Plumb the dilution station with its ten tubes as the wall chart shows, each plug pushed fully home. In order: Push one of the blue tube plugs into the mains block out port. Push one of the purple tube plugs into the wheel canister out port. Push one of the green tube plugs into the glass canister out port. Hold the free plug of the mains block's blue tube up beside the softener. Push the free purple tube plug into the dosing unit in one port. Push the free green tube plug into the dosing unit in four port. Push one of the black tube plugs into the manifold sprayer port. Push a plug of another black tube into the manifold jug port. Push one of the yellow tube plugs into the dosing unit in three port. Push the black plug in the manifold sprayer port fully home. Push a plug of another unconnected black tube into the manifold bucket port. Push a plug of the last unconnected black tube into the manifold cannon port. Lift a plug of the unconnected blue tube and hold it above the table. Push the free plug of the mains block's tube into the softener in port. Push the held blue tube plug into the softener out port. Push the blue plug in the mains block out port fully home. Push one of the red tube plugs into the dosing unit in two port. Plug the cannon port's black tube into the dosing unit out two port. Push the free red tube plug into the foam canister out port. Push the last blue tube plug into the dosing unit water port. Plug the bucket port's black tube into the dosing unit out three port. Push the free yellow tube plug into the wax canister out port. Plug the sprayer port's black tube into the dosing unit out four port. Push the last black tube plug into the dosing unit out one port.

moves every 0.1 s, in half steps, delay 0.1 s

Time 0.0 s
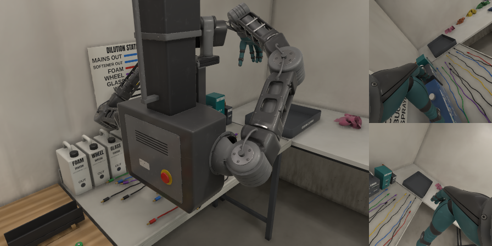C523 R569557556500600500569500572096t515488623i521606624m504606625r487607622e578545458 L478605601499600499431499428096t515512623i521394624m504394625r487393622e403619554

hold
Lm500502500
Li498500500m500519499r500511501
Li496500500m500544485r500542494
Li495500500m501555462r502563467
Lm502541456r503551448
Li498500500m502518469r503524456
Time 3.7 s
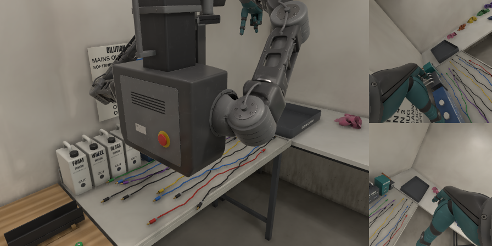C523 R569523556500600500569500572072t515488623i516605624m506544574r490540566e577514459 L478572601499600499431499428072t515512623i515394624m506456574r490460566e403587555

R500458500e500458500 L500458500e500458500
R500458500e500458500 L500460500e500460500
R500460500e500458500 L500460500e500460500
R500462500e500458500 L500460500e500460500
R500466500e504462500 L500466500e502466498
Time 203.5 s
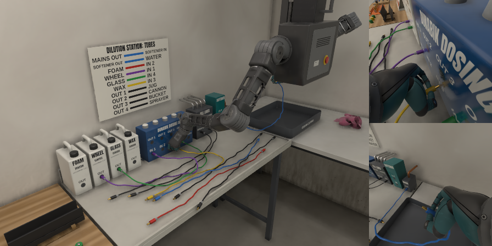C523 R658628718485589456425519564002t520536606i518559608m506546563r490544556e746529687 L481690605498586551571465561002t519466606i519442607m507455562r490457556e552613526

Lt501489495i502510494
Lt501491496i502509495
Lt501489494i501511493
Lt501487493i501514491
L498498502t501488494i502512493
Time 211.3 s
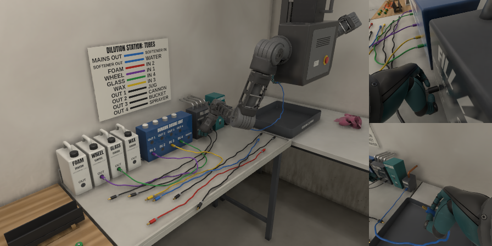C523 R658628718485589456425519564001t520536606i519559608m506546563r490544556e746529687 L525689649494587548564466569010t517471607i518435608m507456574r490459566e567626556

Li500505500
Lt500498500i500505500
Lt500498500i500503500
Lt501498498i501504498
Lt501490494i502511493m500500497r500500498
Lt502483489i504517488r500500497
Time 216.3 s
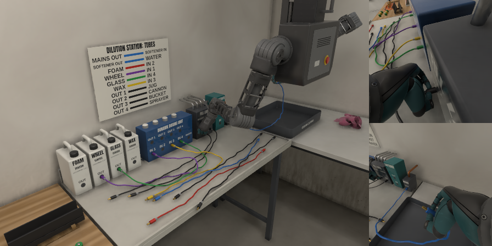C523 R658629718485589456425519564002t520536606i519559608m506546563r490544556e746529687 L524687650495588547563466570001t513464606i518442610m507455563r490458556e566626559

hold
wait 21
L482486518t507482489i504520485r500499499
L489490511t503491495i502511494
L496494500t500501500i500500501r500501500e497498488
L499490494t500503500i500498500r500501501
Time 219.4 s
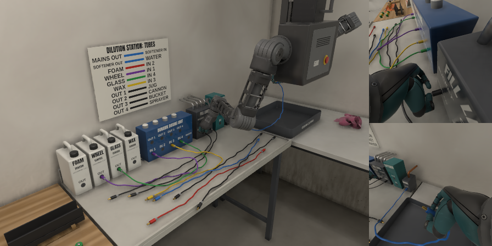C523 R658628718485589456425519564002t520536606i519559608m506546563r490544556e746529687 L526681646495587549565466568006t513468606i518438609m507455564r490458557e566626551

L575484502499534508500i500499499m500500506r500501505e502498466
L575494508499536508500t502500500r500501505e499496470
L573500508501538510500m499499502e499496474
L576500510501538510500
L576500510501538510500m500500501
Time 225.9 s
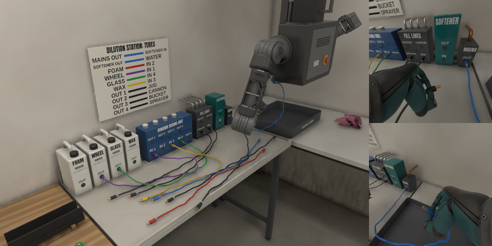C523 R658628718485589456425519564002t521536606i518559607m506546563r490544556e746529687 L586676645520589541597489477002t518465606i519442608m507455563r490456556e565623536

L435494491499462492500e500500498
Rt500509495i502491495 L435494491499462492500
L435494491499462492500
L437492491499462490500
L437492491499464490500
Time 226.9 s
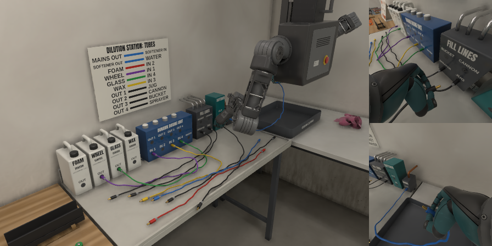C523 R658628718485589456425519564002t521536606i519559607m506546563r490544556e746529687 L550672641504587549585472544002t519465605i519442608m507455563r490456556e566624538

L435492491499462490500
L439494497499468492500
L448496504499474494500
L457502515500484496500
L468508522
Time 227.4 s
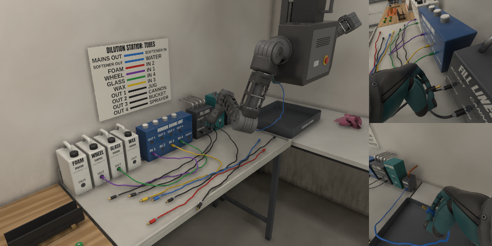C523 R658628718485589456425519564002t521536606i519559607m506546563r490544556e746529687 L534670640496588548566466567002t519465605i519442608m507455563r490456556e566625545

L484506516
hold
hold
hold
hold
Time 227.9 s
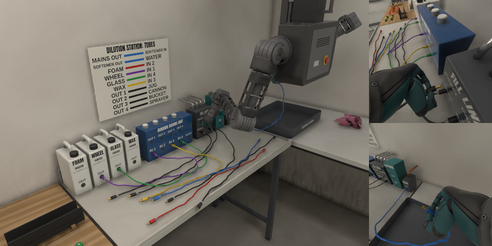C523 R658628718485589456425519564002t521536606i519559607m506546563r490544556e746529687 L530671643495588548564466569002t519465605i519442608m507455563r490456556e566625549

hold
hold
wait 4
L493502507502504502500
L487504513502508504500
L488504517502508504500
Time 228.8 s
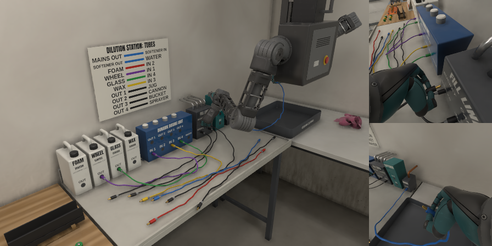C523 R658628718485589456425519564002t521536606i519559607m506546563r490544556e746529687 L529672644495587549565466568002t519465605i519442608m507455563r490456556e565625549

L488502517502506504500
L489500513
L489500511e489496509
L493500507
hold
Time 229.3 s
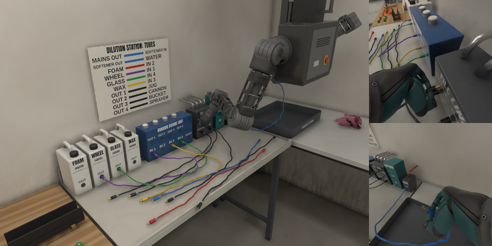C523 R658628718485589456425519564002t521536606i519559607m506546563r490544556e746529687 L526672648495587550568466565002t518465605i519442608m507455563r490456556e563625551

L498500500t502491496i501509494
Lt502492497i501508495
hold
Lt502490496i502510494
Lt503488494i503512492
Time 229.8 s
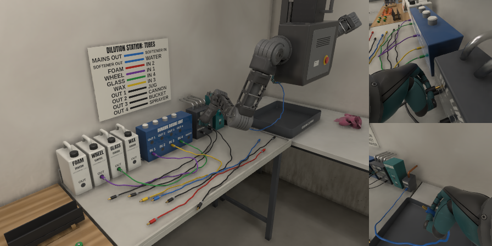C523 R658628718485589456425519564002t521536606i519559607m506546563r490544556e746529687 L526672648495587550568466565002t518465606i518442607m507455563r490456556e563625552

Lt503486493i503513491
L498498502t503483491i503516489
L496494504t503481489i504517488
L493488509
L487486513t504480489i504519488
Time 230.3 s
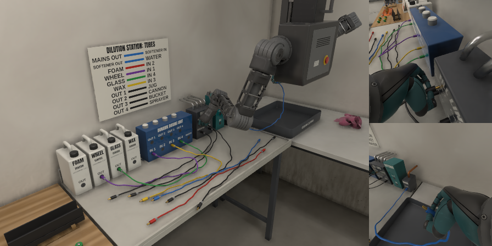C523 R658628718485589456425519564002t521536606i519559607m506546563r490544556e746529687 L526672648495587550568467565001t518465605i519443607m507455563r490456556e563625552

L484488518t504480489
L482490520
L482490520
L480490522
L478488523
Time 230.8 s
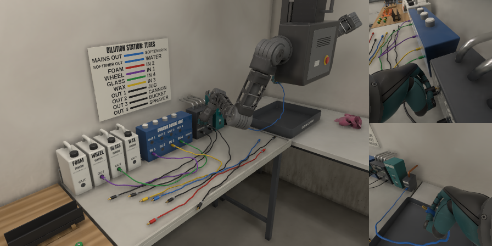C523 R658629718485589456425519564002t521536606i519559607m506546563r490544556e746529687 L524671650496587549568467565001t517464605i518442608m507455563r490456556e562624555

L480488522t503481488
L480486522
L480484522
hold
L482486520
hold
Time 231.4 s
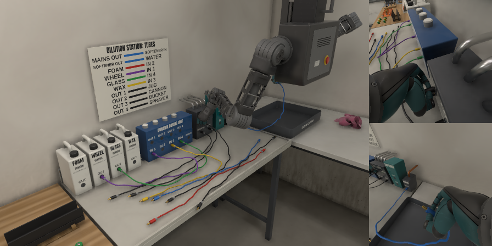C523 R658629718485589456425519564002t521536606i519559607m506546563r490544556e746529687 L523671651496587549568467566000t515464605i518442608m507455563r490456556e561624556

hold
L482486520
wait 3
L491488507t503490495i502511494
L499488494t501500500i500501500
L508470479t500502500i500498500
L519454468500506500500t499504500i499496499e494496462
L543452467498514502500t500505500i499494499m500501503r500501502e495494456
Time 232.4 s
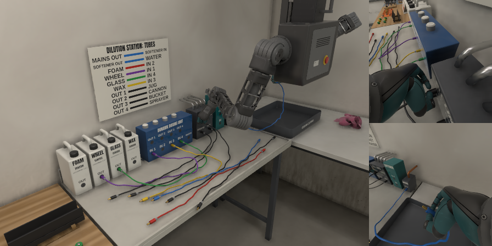C523 R658628719485589456425519564002t521536606i519559607m506546563r490544556e746529687 L524667648495586550568466565002t515465605i518441608m507455563r490456556e562624553

L564458477498520504500t501505501m500501507r500503506e501496460
L581474489499528508500t502503501m500502507r500503506
Rt499509496i501491496 L592492494499534508500m500500506r500502507
L596500495499536508500m500500505
L596500495499538510500t501501500r500500504
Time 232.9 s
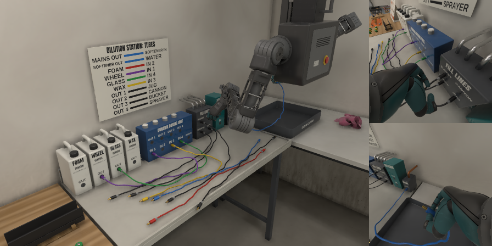C523 R658628718485589456425519564002t520536606i518559608m506546563r490544556e746529687 L544660643502587550583471547009t516470607i517435608m507457571r490460563e563624542

L594500495499538510500e503496473
L594502497501536510500e500496480
L594502495499536508500
L598500495499538508500
L598500495499538510500
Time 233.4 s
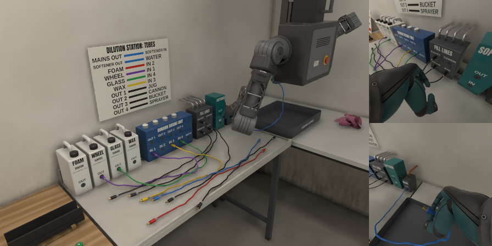C523 R658628718485589456425519564002t520536606i518559608m506546563r490544556e746529687 L570660642510588547597480516010t517471606i517435608m507457574r490460566e565623536

L596500495499536510500
L596500497501536508500e506502501
L598502495501536508500e507502505
L594510493499536508500
L590518496499534508500
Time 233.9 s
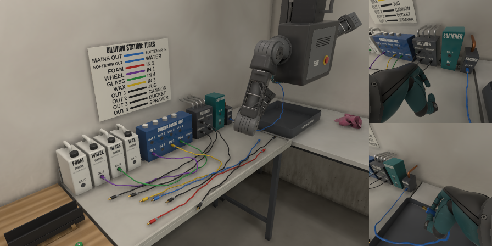C523 R657628718485589456425519564002t520536606i518559608m506546563r490544556e746529687 L596660640517589542598489483010t517471606i517435608m507457574r490460566e568624536

L580530497499532508500
L572540496499528506500
L566550495500524504500e509506509
L562558495500522504500e510506513
L558564496501522506500
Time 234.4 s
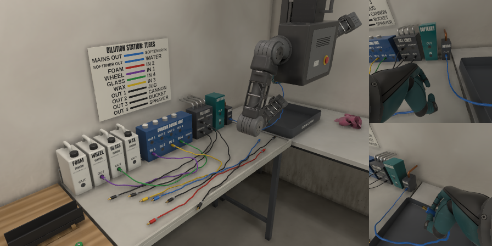C523 R658628718485589456425519564002t520536606i518559608m506546563r490544556e746529687 L616670638522590537591495458010t517471606i517435608m507457574r490460566e572625538

L558564498501522506500
L558566496498522504500
L556562496498522504500
L546550497498518504500e514506521
L532534498500512502500e508504517
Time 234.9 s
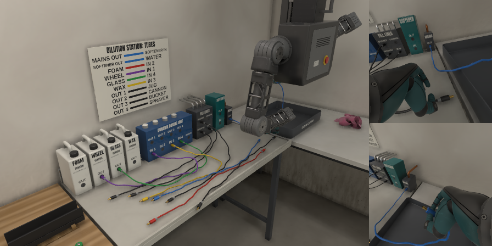C523 R658628718485589456425519564002t520536606i518559608m506546563r490544556e746529687 L631687637524592532581499441010t517471606i517435608m507457574r490460566e577627542

L514518500
L506506499500502500500
hold
hold
hold
hold
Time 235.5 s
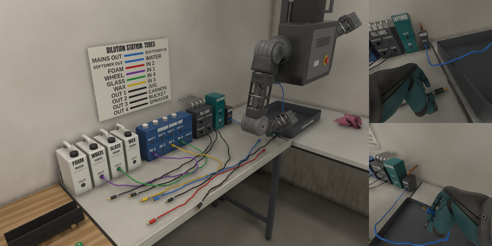C523 R658628718485589456425519564002t520536606i518559608m506546563r490544556e746529687 L635690637524592531579500438010t517471606i517435608m507457574r490460566e578628544

hold
hold
hold
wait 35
L504508514500504500500
L507518525502508498500
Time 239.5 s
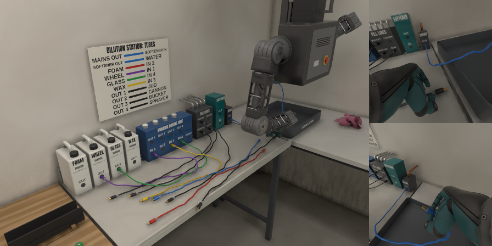C523 R658628718485589456425519564002t520536606i518559608m506546563r490544556e746529687 L635690637524592531579500438010t517471606i517435608m507457574r490460566e578628544

L505528530502508498500
L505534524502506498500
L504534514500504500500
L502530504
L500518500
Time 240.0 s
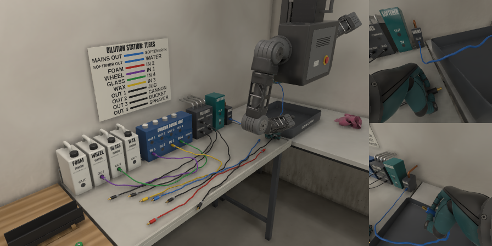C523 R658628718485589456425519564002t520536606i518559608m506546563r490544556e746529687 L636697642527591530575500434010t517471606i517435608m507457574r490460566e580629549

Lt500496500i500505500
Lt500496501i500504501
hold
Li500504501
Lt499498501
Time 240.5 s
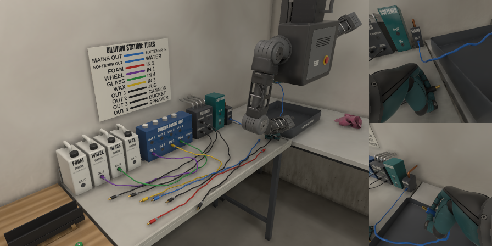C523 R658628718485589456425519564002t520536606i518559608m506546563r490544556e746529687 L636699643527591530575500433005t518468606i518439607m507457574r490460566e580629550

Li500504501
Lt500498499i501503499
Lt501490495i502510495m500500498r500500497
Lt501483490i503516490m500500497
Lt501481490i503516490m500500497r500500497
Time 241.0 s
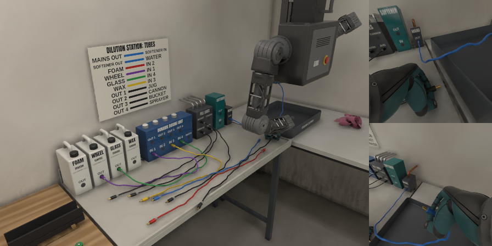C523 R658628718485589456425519564002t520536606i518559608m506546563r490544556e746529687 L636699643527591530575500434003t519467606i519441607m507457574r490460566e580629550

L500506496t501481490i503517490m500500497r500500497
L500488496m500500497r500500497e492498501
L498468496m500500497r500500497
L494444505502498498500t502483491i503517490m500500497r500500497
L491430511504494498500t502487493i503513493m500500497
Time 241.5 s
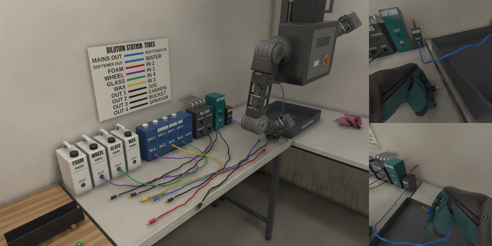C523 R658628718485589456425519564002t520536606i518559608m506546563r490544556e746529687 L636696642527592530575500434000t518464605i519442607m507457568r490459560e579629549

L482418522506490495500t501492496i501509496m500500497r500499497e489498495
L474412533508486495500i502509495m500500497e488498503
L463412544509484495500t502489494i503511493m500499498e491500511
L455420551508482495500t502491495i502509494m500499498r500499499e494500519
L446430558508482495500t501492496i500508495m500499499e493500527
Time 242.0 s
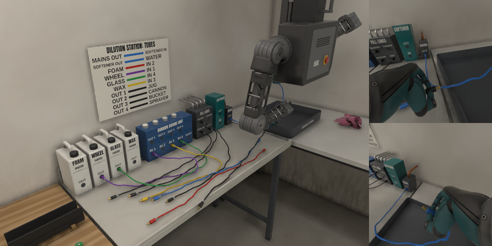C523 R658628718485589456425519564002t520536606i518559608m506546563r490544556e746529687 L630675649527589538581500441001t518465606i520442607m507456564r490459557e577628549

L441436563508482497500r500499499e494500533
L439440563506482497500i500508496e494500537
L439440565506484497500t502491496e497500541
L439438565506484497500e497498545
L441438563506482497500e499498546
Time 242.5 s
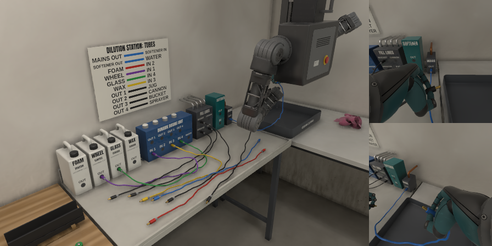C523 R658628718485589456425519564002t520536606i518559608m506546563r490544556e746529687 L615657666523585547589500455002t518465606i518442607m507455563r490457556e575628557

L440442561506482497500e499496548
L440450553506480499500e501496544
L443468529502476500500
L446492502498472498500
L449516476494468499500
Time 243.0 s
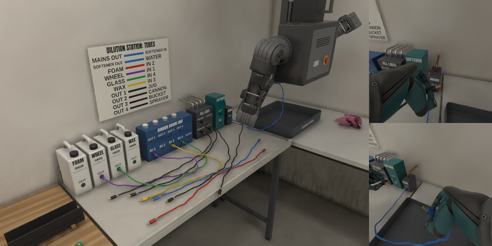C523 R658628719485589456425519564002t520536606i518559608m506546563r490544556e746529687 L599644681516583554596500472002t518465606i518442607m507455563r490457555e575627568

L449530457490464499500
L452536449490464499500e509504477
L452536449490464501500t501490495i502509495e508502479
L450536451490462501500t501491496i502508496e510502483
L450534451490462499500
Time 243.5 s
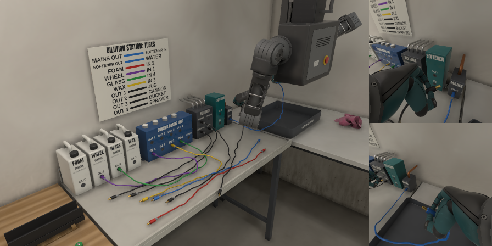C523 R658628718485589456425519564002t520536606i518559608m506546563r490544556e746529687 L586649672502586551600498499002t519465606i518442607m507455563r490457555e578628564

L452536451490464499500i501508496
L450536453490464499500
L451534455492464497500
L449530459493464495500e505502493
L450528467497468492500
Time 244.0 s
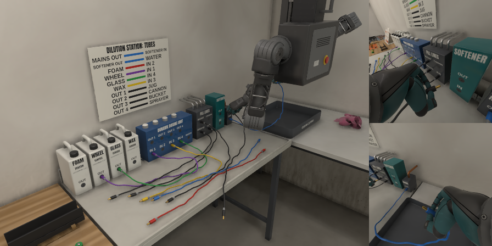C523 R658628718485589456425519564002t520536606i518559608m506546563r490544556e746529687 L571660658486590541593498536002t519465606i518442607m507455563r490457555e582629560

L447524478503470488500
L448522486508472483500
L449520492512472479500
L447518496514474478500
L447516498514476478500
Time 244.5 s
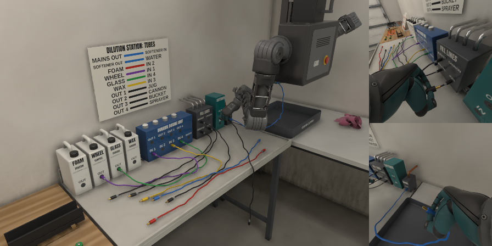C523 R658628718485589456425519564002t520536606i518559608m506546563r490544556e746529687 L559666653487591540581487558001t518465606i518442608m507455563r490457555e583629558

L450516504512480481500e493498507
L455516509510484485500e489498513
L462514516507490491500e488498519
L472512521504496496500
L486506516
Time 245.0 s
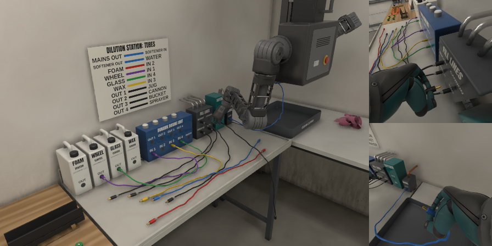C523 R658628718485589456425519564002t520536606i518559608m506546563r490544556e746529687 L545671654494588548564467569001t518465606i518442608m507455563r490457555e582629561

hold
L500500498
hold
hold
hold
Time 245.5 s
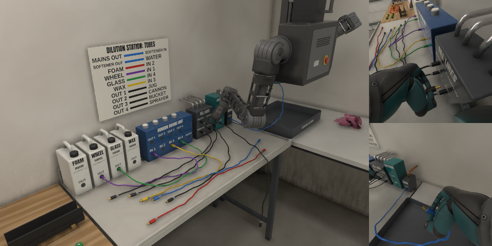C523 R658628718485589456425519564002t520536606i518559608m506546563r490544556e746529687 L543671656495588548564466569001t518465606i518442608m507455563r490457555e581629563

hold
hold
hold
hold
hold
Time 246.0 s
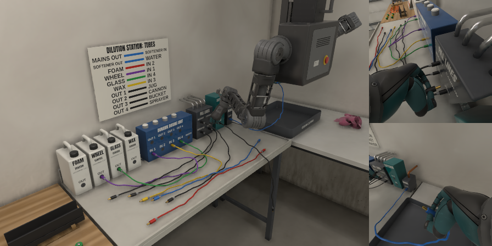C523 R658628718485589456425519564002t520536606i518559608m506546563r490544556e746529687 L543671656495588548564466569001t518465606i518442608m507455563r490457555e581629562

Rt501509496i502490494
L498500502
L493502509500502500500
L488502517502506502500e477496507
L486500522e468494506
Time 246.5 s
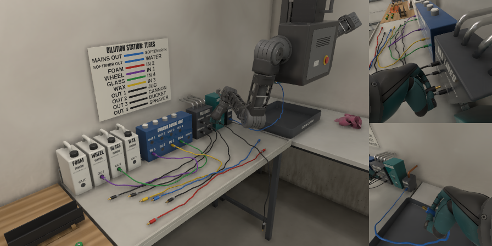C523 R658628718485589456425519564002t520536606i518559608m506546563r490544556e746529687 L543672657495588548564466569001t518465606i518442608m507455563r490457555e581629563

L486500518502504502500e471494507
L488500515502502500500e481496508
L489500511
L493500507
Lt503490496i502510494
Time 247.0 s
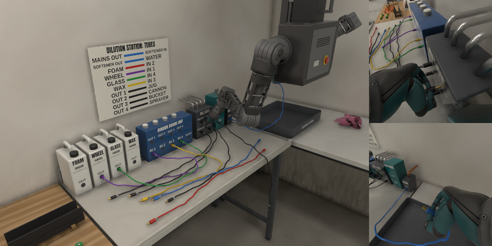C523 R658628718485589456425519564002t520536606i518559608m506546563r490544556e746529687 L540672661496587549566466566001t517465605i518442608m507455563r490457555e575628565

Lt504488494i503512492
L494496505t504486493i503514491
Lt504484491i504515490
Lt504482490i504517489
Lt504481489
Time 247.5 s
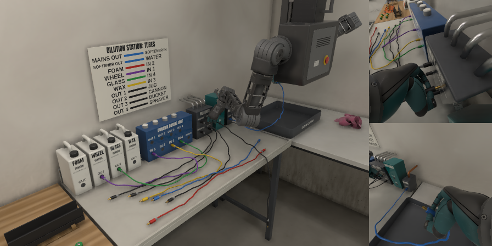C523 R658628718485589456425519564002t520536606i518559608m506546563r490544556e746529687 L540672661496587549566465566001t518465605i519443607m507455563r490457555e575628565

hold
hold
L500496500
L506494495
hold
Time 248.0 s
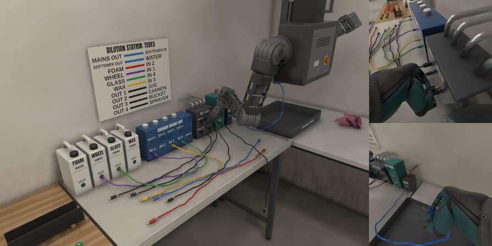C523 R658628718485589456425519564002t520536606i518559608m506546563r490544556e746529687 L540672661496587550566465566001t518465605i519443607m507455563r490457555e575628565

L502498498t502485492i503514491r499499500
L494498505t501490495i502511494m500499499r499499499
L491498509t501493497i501508496
hold
L495498507t502490496i502510495r500500501
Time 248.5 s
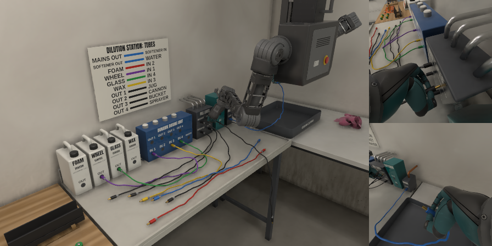C523 R658628718485589456425519564002t520536606i518559608m506546563r490544556e746529687 L540671661496587549566465566002t518465605i518442607m507455562r489456555e575628565

Lt502487494i502512493m500500501
Lt503485493i503513492
Lt503484491i502516490
Lt504482490i502518488
Lt505481489
